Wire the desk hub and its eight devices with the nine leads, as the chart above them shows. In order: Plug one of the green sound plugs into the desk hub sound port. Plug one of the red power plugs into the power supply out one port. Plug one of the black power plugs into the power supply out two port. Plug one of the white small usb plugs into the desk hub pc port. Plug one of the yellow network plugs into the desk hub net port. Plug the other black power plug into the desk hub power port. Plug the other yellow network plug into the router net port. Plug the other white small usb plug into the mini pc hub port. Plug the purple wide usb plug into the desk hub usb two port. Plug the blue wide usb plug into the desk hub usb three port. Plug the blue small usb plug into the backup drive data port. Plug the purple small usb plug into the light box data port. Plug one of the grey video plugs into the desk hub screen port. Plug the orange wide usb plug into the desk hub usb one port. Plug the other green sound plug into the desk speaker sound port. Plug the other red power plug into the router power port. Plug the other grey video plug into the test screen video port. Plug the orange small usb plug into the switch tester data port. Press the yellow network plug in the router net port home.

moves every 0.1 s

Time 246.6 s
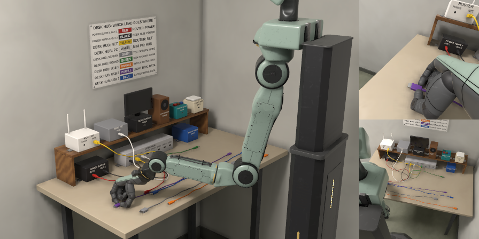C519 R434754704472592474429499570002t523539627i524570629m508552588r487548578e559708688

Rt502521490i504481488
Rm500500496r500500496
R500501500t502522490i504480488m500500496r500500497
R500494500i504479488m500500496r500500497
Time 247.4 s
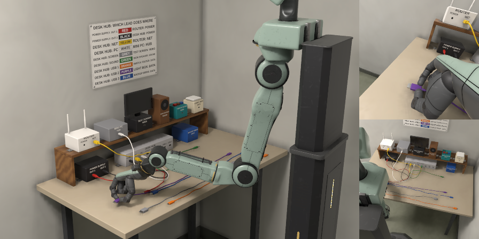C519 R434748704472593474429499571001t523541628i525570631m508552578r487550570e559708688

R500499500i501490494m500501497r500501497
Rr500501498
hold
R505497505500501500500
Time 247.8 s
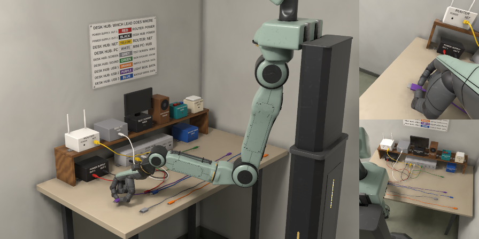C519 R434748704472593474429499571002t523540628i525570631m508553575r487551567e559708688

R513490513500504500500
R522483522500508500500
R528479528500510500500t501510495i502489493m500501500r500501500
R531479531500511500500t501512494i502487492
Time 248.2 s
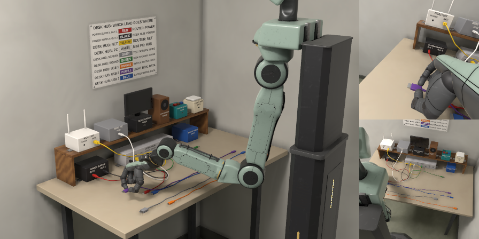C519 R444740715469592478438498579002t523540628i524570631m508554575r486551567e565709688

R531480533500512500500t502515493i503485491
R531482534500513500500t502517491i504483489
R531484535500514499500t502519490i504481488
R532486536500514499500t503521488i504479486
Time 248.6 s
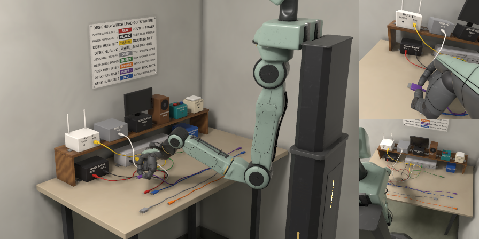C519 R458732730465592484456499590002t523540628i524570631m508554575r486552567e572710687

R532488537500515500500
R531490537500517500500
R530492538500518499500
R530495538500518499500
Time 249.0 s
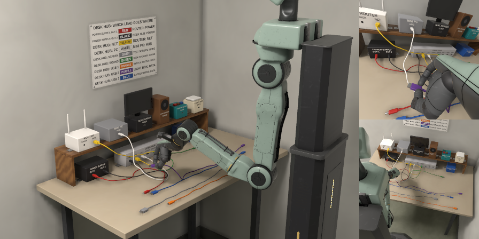C519 R472728747462592493479499598002t523541628i524570631m508554575r486552567e575710687

R529497537500518500500
R528498536500518500500
R527500535501518500500
R526501535501518499500
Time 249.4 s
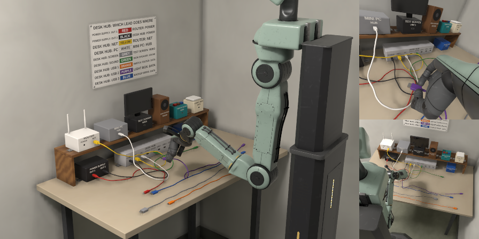C519 R482727762460592501503500600002t523541628i524570631m508554575r486552567e575710687

R525502535500519499500
R525502535500519500500
R525502535501518500500
R524502536501518499500
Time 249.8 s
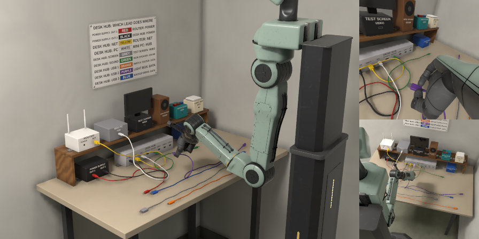C519 R495728779462592513533500594002t523540628i524570631m508554575r486552567e572710690

R522503538500518499500
R515505542501518500500
R506509546501517500500
R497511547500514500500
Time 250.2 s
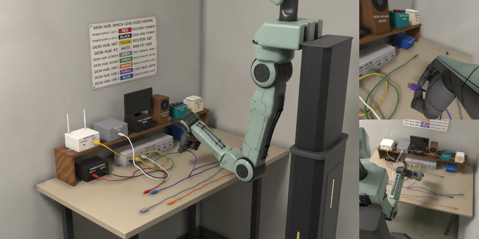C519 R500731799466592522556500583002t523540628i524570631m508554575r486552567e565708698

R490512547501512499500
R486513546501511499500
R484513546501511500500
R484513544501510500500
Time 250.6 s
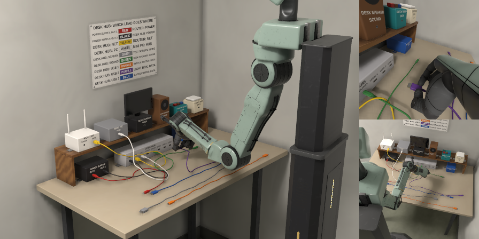C519 R495737819471592528569500573002t523540628i524570631m508554575r486552567e552702714

R485512541501509500500
R486512537501508500500
R485513532501506500500
R483515527500503501500
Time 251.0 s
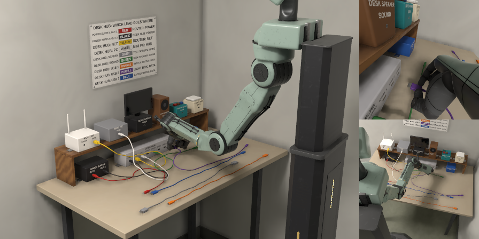C519 R488744835474592531576500565002t523540628i524570631m508554575r486552567e540692728

R483514520500502501500
R486511513
R492506506
hold
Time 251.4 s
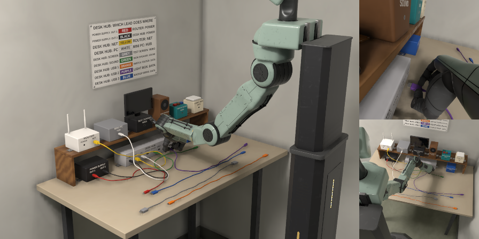C519 R484748840474592531577500564002t523540628i524570631m508554575r486552567e534685735

Rt502519490i504481488
Rt501515492i503485491m500501499r500501499
Rt501511495i502489494m500501498r500501498
Rt501509496i502490495m500500499r500500499
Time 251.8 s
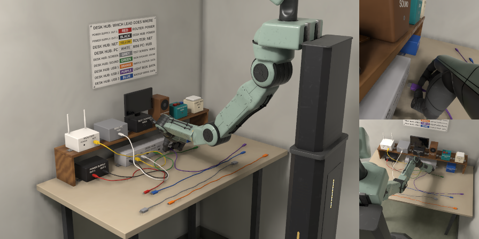C519 R484748840474591531577500564003t523540628i524570631m508555574r486553566e534685735

R498499501500498500500m500499500
R496498502500496499500i502490494m500499501r500500501
R496499503500496499500
R496499503
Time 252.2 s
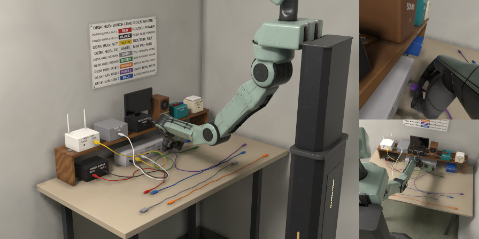C519 R482747841474592530574499567002t523540628i524570631m508554575r486552567e534685736

R497500503499499500500
R497500502
R498500502500500500500
R498499502
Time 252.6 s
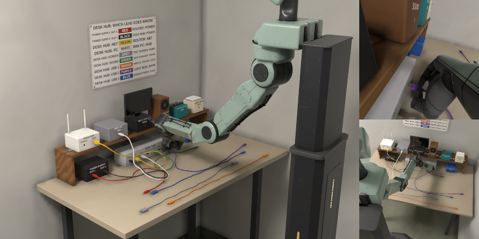C519 R481747842474592529574500568003t523540628i524570631m508554575r486552567e532683737

R497498502
R496499502500501500500t501512494i502488493m500500501r500499501
R497499502t502514493i503486492
R497499502t502516491i504484490
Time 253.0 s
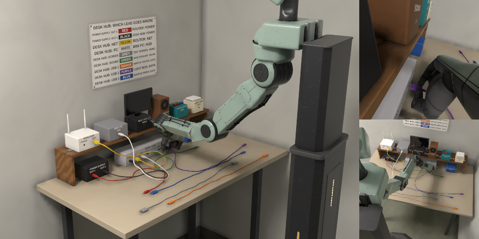C519 R481747842474592529574500567002t523540628i524570631m508554575r486552568e531682738

Rt502518490i504482489
Rt503520489i505480487
Rt503521488i505479486
hold
R496499503
R495499504
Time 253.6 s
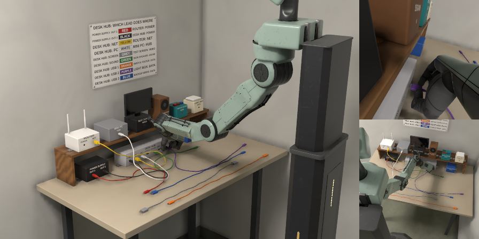C519 R481747842474592529574500567002t523540628i524570631m508554576r486552568e531681739

R495498504501501500500
R494498504501501501500
R493498505
R493498505502500502500
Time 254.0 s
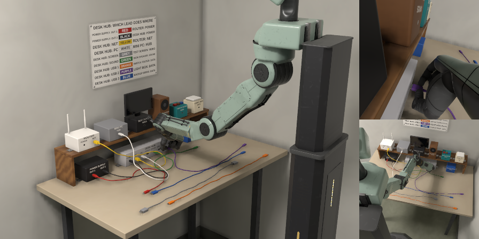C519 R480747843474592530575500566002t521541628i524570631m508554576r486552568e530680740

R493498505503501502500
R492498505
R492499505502500502500
R493499504
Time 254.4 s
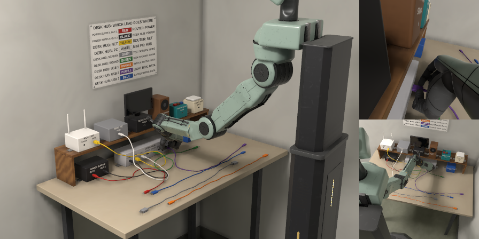C519 R479747844472590533576500565002t520541628i524571631m508554576r486552568e530680739

hold
hold
hold
R497498501t504512494i503487493
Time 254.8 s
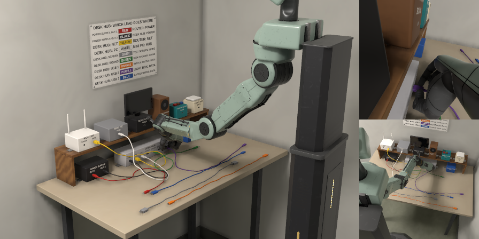C519 R479747844472590534576500565002t520541627i524571631m508554576r486552568e530680739

R498498499t500501500i500498500
R498498499t500499500i500501500
R499497499
R503493495t500498500i500501499
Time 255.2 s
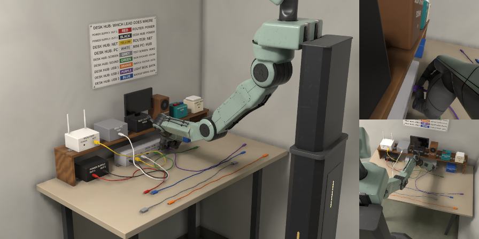C519 R479746844471590534576500565003t520541628i524573632m508554576r486552568e530681739

R508489492t500498500
R510486492t500496500i500503499
R509487493i499504500m500499506r500498505
R505493496t501498501m500498509r500499506
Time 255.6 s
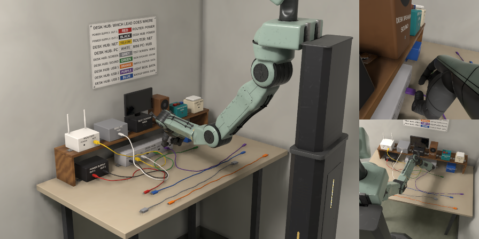C519 R482740840471590534576500565008t520537627i523576631m508553579r487550570e535686734

Rt502499501i500501500m500498509r500499506
Rm500500507r500499506
Rm500501505r500499505
R502499498t500498500i499501499r500499504
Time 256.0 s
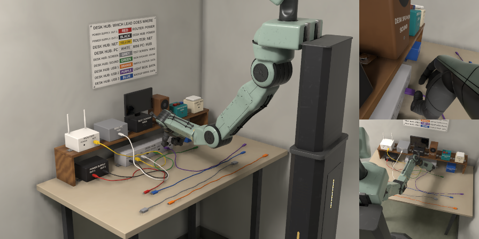C519 R483740841471590534576500565009t522536628i524576631m508553588r487549578e535687734

R508494490500498500500
R513489480500496500500i500501500
R511488471500492500500r500500501
R505490466500488499500
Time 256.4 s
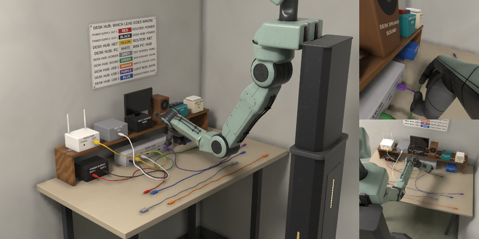C519 R487736830468590531569500572011t522535628i523578631m508553589r487549579e542694726

R501492464500485499500
R498494464499483499500
R496495464499482499500
R496495464499482499500
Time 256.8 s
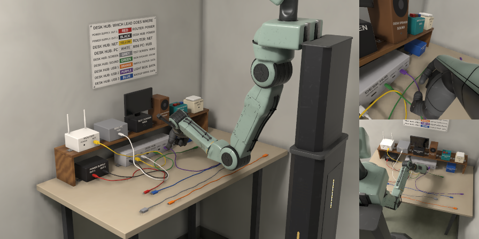C519 R486733814463590522549499587011t522535628i523578631m508553589r487549580e551702713

R496495464500482500500
R495496465500482500500
R495497465499482499500
R496499464499482499500
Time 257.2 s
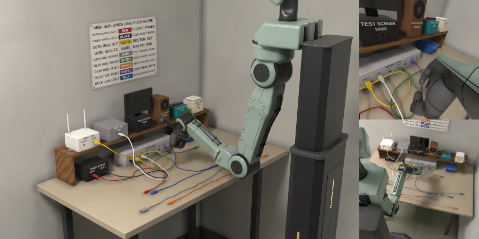C519 R484731798460591511524499597011t522535628i523578631m508553589r487549580e560707704

R496501464500482500500
R496502464500482500500
R495503464499482499500
R495505465499482499500
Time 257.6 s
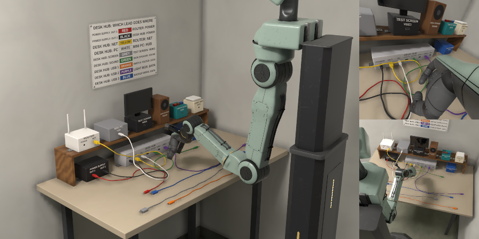C519 R482732783460592502500498600011t522535628i523578631m508553589r487549580e568709695

R496507465500483500500
R496508464500483500500
R495510464499482500500
R495511465499482500500
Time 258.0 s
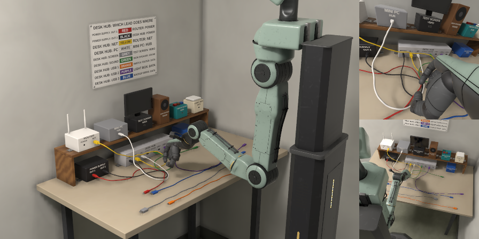C519 R480736765462592490470498595011t522535628i524578631m508553589r487549580e575710688

R496512465500482499500
R496513464500482499500
R495512464500483500500
R495512465500483500500
